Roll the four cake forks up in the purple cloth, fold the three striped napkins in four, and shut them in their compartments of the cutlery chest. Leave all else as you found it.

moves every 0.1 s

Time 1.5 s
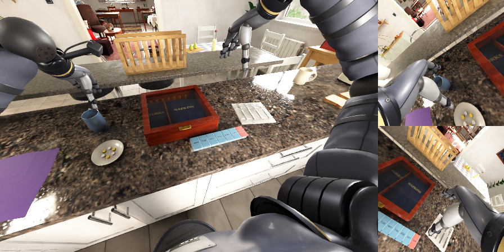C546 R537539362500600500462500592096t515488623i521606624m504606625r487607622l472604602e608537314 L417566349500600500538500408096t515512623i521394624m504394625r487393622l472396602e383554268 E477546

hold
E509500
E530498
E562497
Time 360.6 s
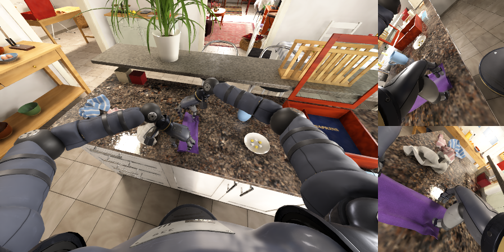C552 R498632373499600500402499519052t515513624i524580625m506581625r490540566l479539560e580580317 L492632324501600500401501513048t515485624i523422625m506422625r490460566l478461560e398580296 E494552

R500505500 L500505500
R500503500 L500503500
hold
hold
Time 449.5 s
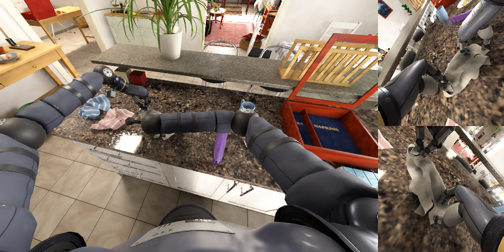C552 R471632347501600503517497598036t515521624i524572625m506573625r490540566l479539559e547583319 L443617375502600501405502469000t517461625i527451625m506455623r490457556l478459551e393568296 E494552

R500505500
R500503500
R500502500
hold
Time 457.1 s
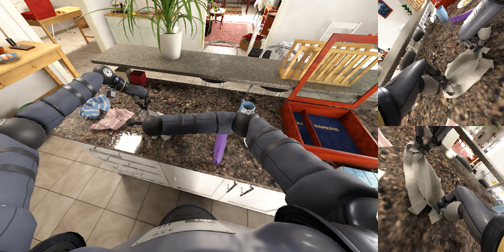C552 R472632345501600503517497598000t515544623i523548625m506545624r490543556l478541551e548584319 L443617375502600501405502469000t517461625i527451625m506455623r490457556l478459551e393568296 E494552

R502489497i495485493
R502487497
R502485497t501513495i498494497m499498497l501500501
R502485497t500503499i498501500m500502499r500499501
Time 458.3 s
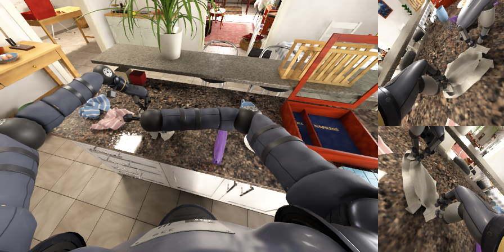C552 R473624344501600503516497599013t516533624i526560627m505561626r490542560l479540555e549581320 L443617375502600501405502469000t517461625i527451625m506455623r490457556l478459551e393568296 E494552

R499501502501498500500i500520500m501522500r500500504l500499503
R499501502501498500500i499514499l500500502
R499502502500498500500i499508499r500500502
R499502503500497500500
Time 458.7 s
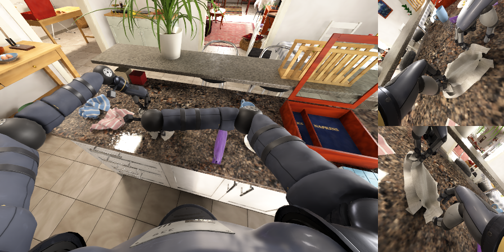C552 R472624345501600504513496599047t516516624i525577626m506578626r490541564l478540557e550581320 L443617375502600501405502469000t517461625i527451625m506455623r490457556l478459551e393568296 E494552

R499501503t499500501i499500500m500500499l500500502e502496501
R499501503501498500500r500499501
R499502502501498500500
R499502502500498500500l501499501
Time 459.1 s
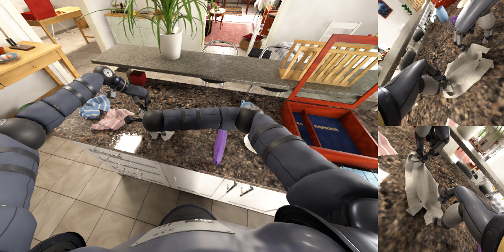C552 R472626346501600505509495599046t515516625i524577626m506578625r490540566l478540559e550580321 L443618375502600501405502469000t517461625i527451625m506455623r490457556l478459551e393568296 E494552

R499501502500497501500
R499501502
R499502502501498500500
R499501502
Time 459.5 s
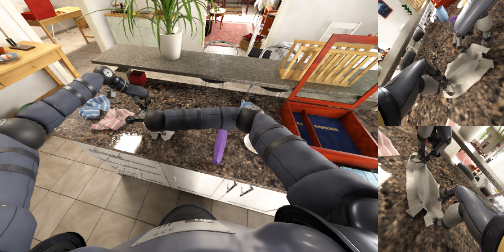C552 R471626347500600506506494600046t515516625i524577626m506578625r490540566l479539560e551581320 L443618375502600501405502469000t517461625i527451625m506455623r490457556l478459551e393568296 E494552

R499500501500498500500
hold
R500500500
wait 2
R500502499
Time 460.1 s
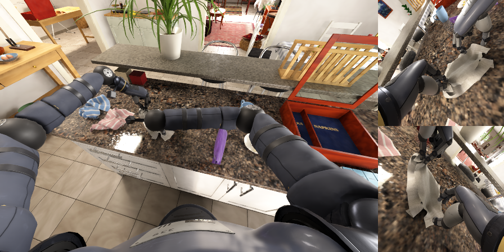C552 R471626347500600505505495600046t515516625i524577626m506578625r490540566l479539560e551580321 L443618375502600501405502469000t517461625i527451625m506455623r490457556l478459551e393568296 E494552

R500503499
R500505500
R500506500
R500507500
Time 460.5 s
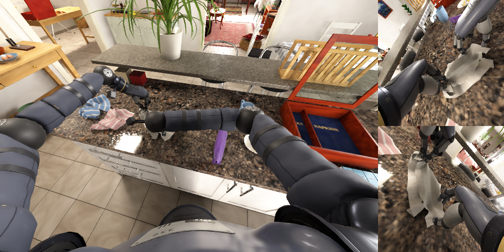C552 R471628347500600505505495600046t515516625i524577626m506578625r490540566l479539560e551582320 L443618375502600501405502469000t517461625i527451625m506455623r490457556l478459551e393568296 E494552

R500507500
R500508500500501500500
R500508500
R500507500
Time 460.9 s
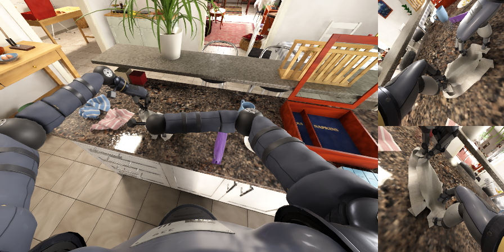C552 R471632347500600505506495600046t515516625i524577626m506578625r490540566l479539560e551583319 L443618375502600501405502469000t517461625i527451625m506455623r490457556l478459551e393568296 E494552

R501506500
R501505500
R500504500
hold
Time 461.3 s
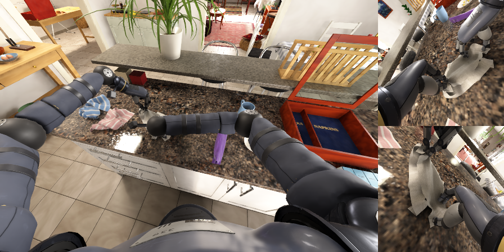C552 R471634347500600505506495600046t515516625i524577626m506578625r490540566l479539560e551584319 L443618375502600501405502469000t517461625i527451625m506455623r490457556l478459551e393568296 E494552

hold
Rt501500500
hold
hold
R500503500
hold
R501504500
hold
R500505500t502499500
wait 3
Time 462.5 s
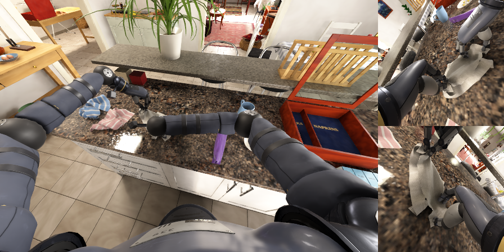C552 R471634348500600505506495600046t514517624i524577626m506578625r490540566l479539560e551585319 L443618375502600501405502469000t517461625i527451625m506455623r490457556l478459551e393568296 E494552

hold
Rt501507500i500490499m500492500
Rt501511500i500487499m500489500
Rm500488500
Rt501510500i500495500m500495500
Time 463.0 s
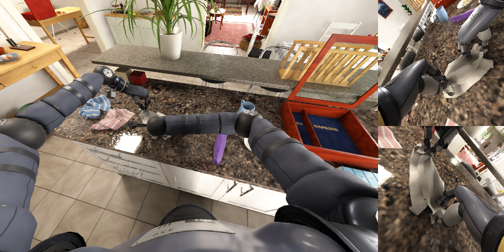C552 R471634347500600505506495600026t515525624i524565625m506567625r490540566l479539560e551585319 L443617375502600501405502469000t517461625i527451625m506455623r490457556l478459551e393568296 E494552

Rt500502500i500498500m500495500
Rt500502500
Rt500502500
R501505501
Rt501500500
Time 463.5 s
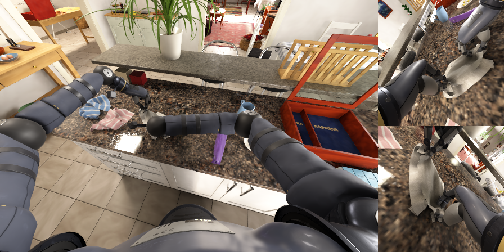C551 R471634348500600505506495600020t515528624i524564625m506563625r490540566l479539560e551585319 L443617375502600501405502469000t517461625i527451625m506455623r490457556l478459551e393568296 E494552

Rt501504499i499498500m500497499r500500499l500500499
Rt501508498i499496499m500495498r500500497l500500497
Rl501500497
R501505500i500497499r500500497
Rr500500497l501501497
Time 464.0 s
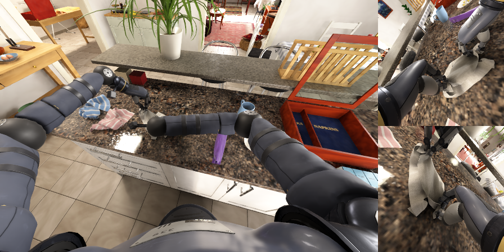C552 R471635348500600505506495600008t516536622i523560624m506559623r490540563l479539557e551585319 L443618375502600501405502469000t517461625i527451625m506455623r490457556l478459551e393568296 E494552

Rt500501500m500499500
R501505500i500499500r500500497
Rt500501500m500498500r500501497l500500498
Ri500498500l500500498
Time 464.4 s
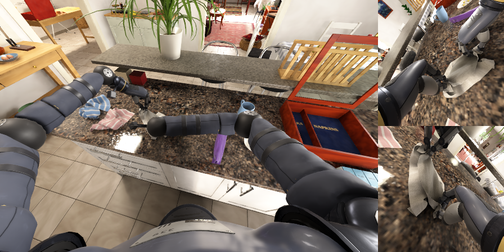C552 R471635348500600506506494600006t516537621i523559624m506558623r490540559l479540554e551585319 L443617375502600501405502469000t517461625i527451625m506455623r490457556l478459551e393568296 E494552

Rr500501497l500500498
Rt500499501i500500501m500500501l500501498
R501506499t500497502r499501499l500501499
Rt500496502i500502501m500501501r499502501l500501501
Ri500501501r500501502l500500502
Rt499495502m500501501r500500503l500499503
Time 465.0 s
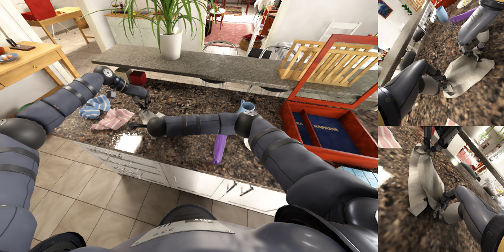C552 R471635348499600506506494600005t516538622i523558624m506557624r490542558l478541553e551585319 L443617375502600501405502469000t517461625i527451625m506455623r490457556l478459551e393568296 E494552

Rr500499503l501499503
Rr500499503
Rr500499503l501500502
Rt500499501i500499500m500499501
R501506500t500503499i500497499m500497499r500501499l500500499
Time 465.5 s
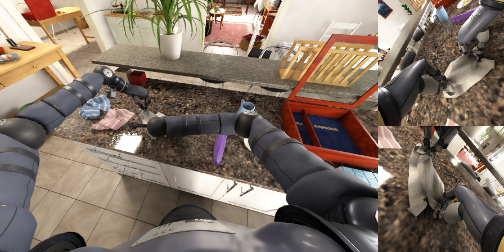C552 R471635348499600506506494600004t516538623i523557625m506557624r490540563l479540556e551585319 L443617375502600501405502469000t517461625i527451625m506455623r490457556l478459551e393568296 E494552

Rm500496499r500500497l500500498
Rt500504499i500497499
R501505499r500500497l500501498
Rr500501497l500501498
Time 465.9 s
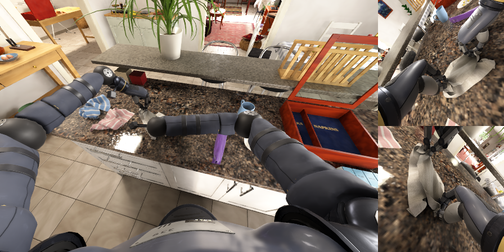C552 R471635348500600506506494600000t516540622i523555624m506555623r490541560l479540554e551585319 L443618375502600501405502469000t517461625i527451625m506455623r490457556l478459551e393568296 E494552

Rm500498500l500501498
R501506499i499498500r500501498l500501498
hold
Rm500498500r500501499
Rt500503500
Rt500503499i500498499r499501499
Rm500498499
Rt500503499i500497499m500497499
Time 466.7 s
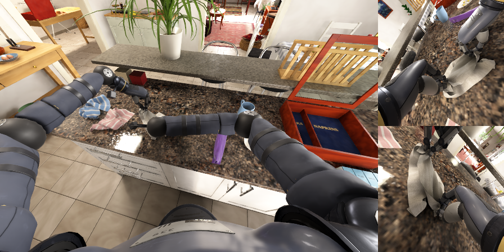C552 R471635348500600506506494600000t516541622i523554624m506554624r489543556l478542551e551585319 L443617375502600501405502469000t517461625i527451625m506455623r490457556l478459551e393568296 E494552

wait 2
Rt501510496i499494498m500494498
Rt502519491i498490496m499490495r500500501
Rt502521491i498490496m499490495
Rr500501500
R500505500i497490496m500491496
R501504500i497489496
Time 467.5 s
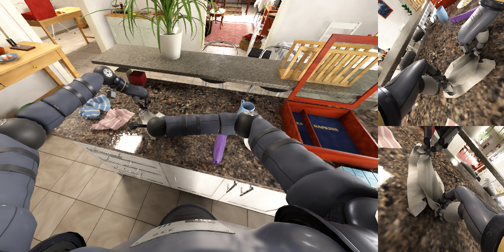C551 R471635348500600506506494600000t516543622i523554624m505551623r490543557l478542551e551585319 L443617375502600501405502469000t517461625i527451625m506455623r490457556l478459551e393568296 E494552

R502503499t502520491r500500499
R503501499i498488495m500490495
R503499498i498487495
R504497498t502519491
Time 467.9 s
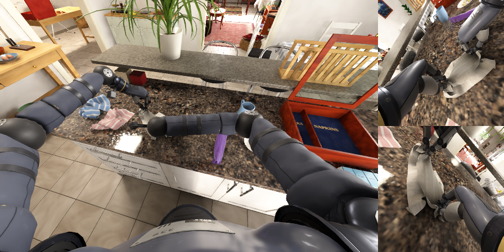C552 R472634347500600505506495600000t517546621i523550624m506551624r490543556l478542551e552585319 L443618375502600501405502469000t517461625i527451625m506455623r490457556l478459551e393568296 E494552

R503494498m499489494
R503491498m499488494
R503489498t502518491
R502487498
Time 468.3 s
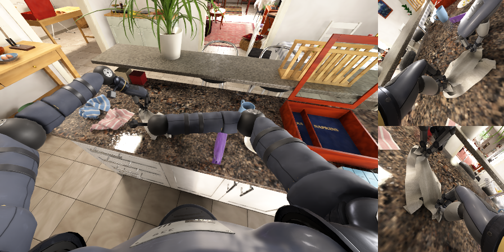C552 R473630346500600505506495600000t517548620i525552625m505546622r490543556l478542551e553584319 L443618375502600501405502469000t517461625i527451625m506455623r490457556l478459551e393568296 E494552

R502484498i496488495
R502484498
R502490499
Rt502515493m500496498
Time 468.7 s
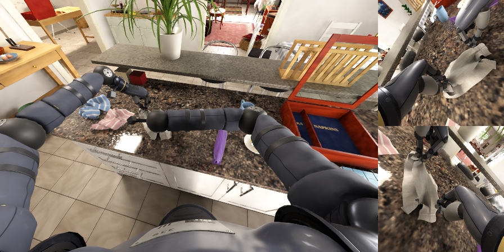C552 R474625345500600505506495600000t516549620i524552625m505543620r490543556l478542551e554582320 L443618375502600501405502469000t517461625i527451625m506455623r490457556l478459551e393568296 E494552

hold
hold
Rt502515492i496487494
Rm501496498
Rt502514493i496488495m501497498
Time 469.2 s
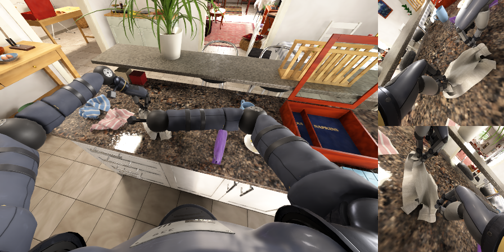C552 R474625345500600505506495600000t516551620i525551625m504542620r490543556l478542551e554582320 L443618375502600501405502469000t517461625i527451625m506455623r490457556l478459551e393568296 E494552

Rt501500499i498498498m502508502r500498502l500500501
R499500500500501500500t500478504i500515501m501523505r501496505l501498506
R499500501500502500500t497465504i500524501m502530506r500499506l501498507
R498500501500502500500t497465504i501521501m501531506r500499505l501498506
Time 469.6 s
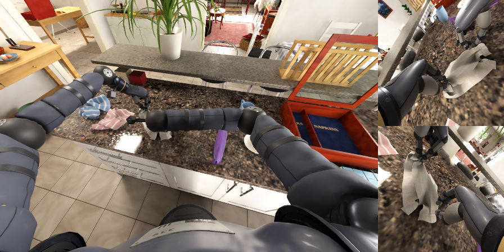C552 R473625346500600505507495600023t515529624i525568626m506565625r490541561l479540557e553582320 L443618375502600501405502469000t517461625i527451625m506455623r490457556l478459551e393568296 E494552

R498501501500502500500i499515500m500518501l500499504
R499501501500502500500t500493500r500500502l500500502
R499501501500502500500r500500502l500500501
R498500501i499500500r500500502
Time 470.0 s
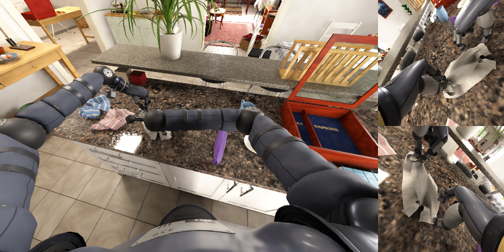C552 R473625346500600505510495599047t515516624i524578626m506577625r490540564l478539560e551582320 L443618375502600501405502469000t517461625i527451625m506455623r490457556l478459551e393568296 E494552

R498500501500502500500r500500502
R498500501
R498501500500502500500
R499501500500502500500
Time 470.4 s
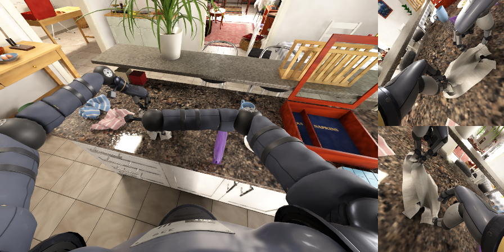C552 R472626346500600505513495599046t515516624i524577626m506577625r490540566l478539560e550582320 L443618375502600501405502469000t517461625i527451625m506455623r490457556l478459551e393568296 E494552

R499500501500502500500
R498500501
R498501501500502500500
R498501501500502500500
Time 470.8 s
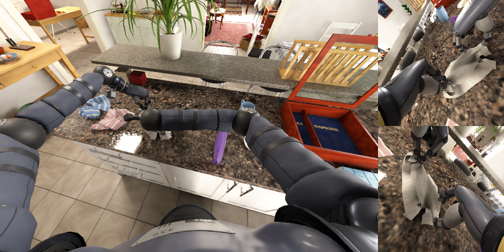C552 R471626347501600505516495599046t515516624i524577626m506577625r490540566l478539560e548583320 L443618375502600501405502469000t517461625i527451625m506455623r490457556l478459551e393568296 E494552

R498500501500502500500
R498500501
R499501501500502500500
R499501500
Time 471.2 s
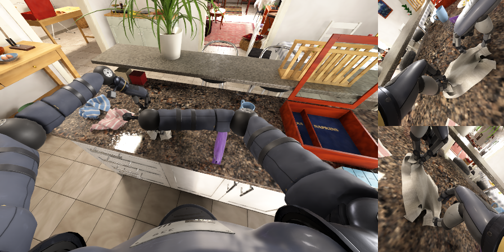C552 R470626348501600505518495598046t515516624i524577626m506577625r490540566l478539560e547583319 L443618375502600501405502469000t517461625i527451625m506455623r490457556l478459551e393568296 E494552

R498500500500502500500
R498500501500502500500
R498501501500502500500
hold
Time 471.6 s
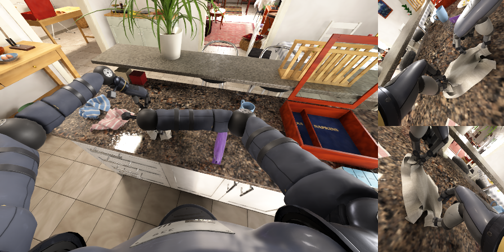C552 R469626348501600505521495598046t515516624i524577626m506577625r490540566l478539560e545583319 L443618375502600501405502469000t517461625i527451625m506455623r490457556l478459551e393568296 E494552

R499500500500501500500
hold
hold
R500501500
R500503500
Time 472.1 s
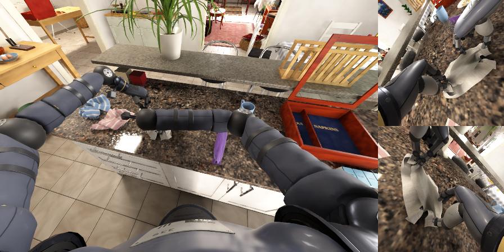C552 R469626348501600505522495597046t515516624i524577626m506577625r490540566l478539560e544583319 L443618375502600501405502469000t517461625i527451625m506455623r490457556l478459551e393568296 E494552

R500506500
R500507500500501500500
R500507500
R500507500
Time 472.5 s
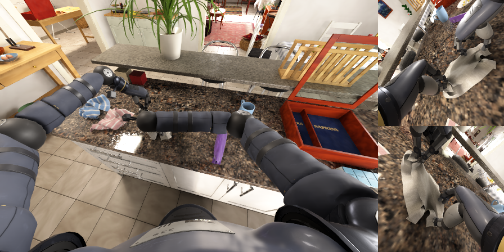C552 R469629348501600505523495597046t515516624i524577626m506577625r490540566l478539560e544585318 L443618375502600501405502469000t517461625i527451625m506455623r490457556l478459551e393568296 E494552

R500507500
R500507500
R500507500499500500500
R500507500
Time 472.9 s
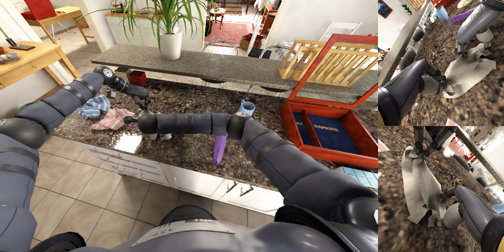C552 R469632348501600504523496597046t515516624i524577626m506577625r490540566l478539560e544586318 L443618375502600501405502469000t517461625i527451625m506455623r490457556l478459551e393568296 E494552

R500505500
R500504500
hold
hold
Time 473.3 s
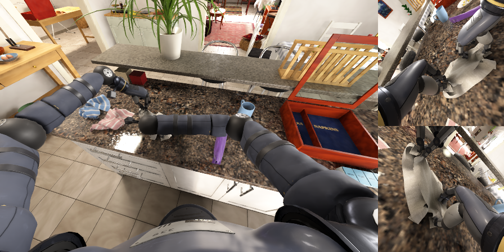C552 R469634348501600504523496597046t515516624i524577626m506577625r490540566l478539560e544587317 L443618375502600501405502469000t517461625i527451625m506455623r490457556l478459551e393568296 E494552

Rt501500501
hold
R500502500
R500504500
Rt501500500
R500505499
hold
R501505500
hold
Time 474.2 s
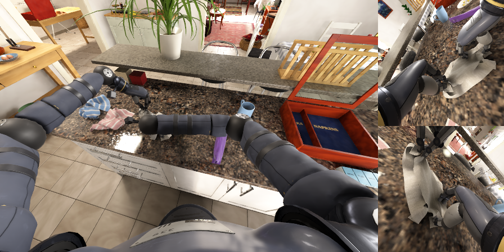C552 R469634348500600503522496597046t514517624i524577626m506577625r490540566l478539560e544587317 L443618375502600501405502469000t517461625i527451625m506455623r490457556l478459551e393568296 E494552

Rt502500501
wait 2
Rt501505500i500494500m500496501
hold
Rt500506500i500494500m500495500
Ri500493500m500494500
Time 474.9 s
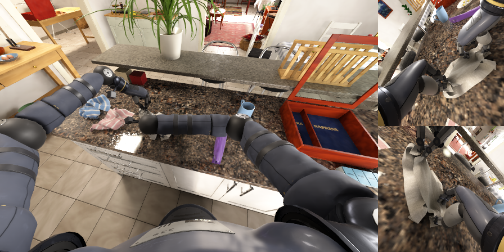C551 R469634348500600503522497597039t514519625i524572626m506574626r490540566l478539560e544587318 L443617375502600501405502469000t517461625i527451625m506455623r490457556l478459551e393568296 E494552

Rt501505500i500494500m500494500
Rt501506500i500493500m500495500
Rt501506500i500493500m500494500
Rt501506500i500493500m500494500
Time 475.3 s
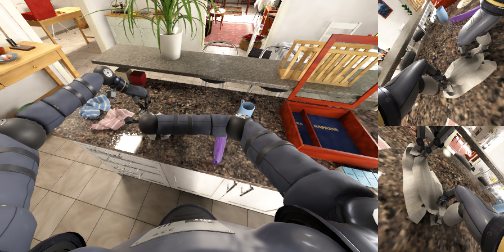C551 R469634348500600503522497597028t514523625i524564626m506567626r490540566l478539560e544587318 L443617375502600501405502469000t517461625i527451625m506455623r490457556l478459551e393568296 E494552

Rt501506500i500493500m500494500
Rt500507499i500493499m500494499
Rt500507499i500492499m500494499
Rt500506500i500493500m500495500
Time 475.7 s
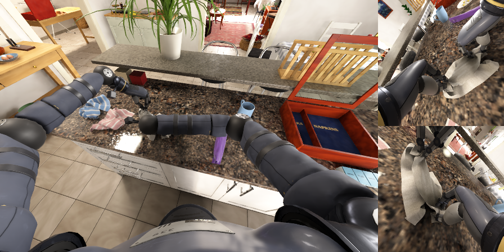C552 R469634348501600504522496597014t515529624i524556626m506560625r490540566l478539560e544587317 L443617375502600501405502469000t517461625i527451625m506455623r490457556l478459551e393568296 E494552

Ri500494500m500495500
Rt500504500i499494499m500495500
R500506499t500506500i499494498m500495500
Rt500506500m500495500
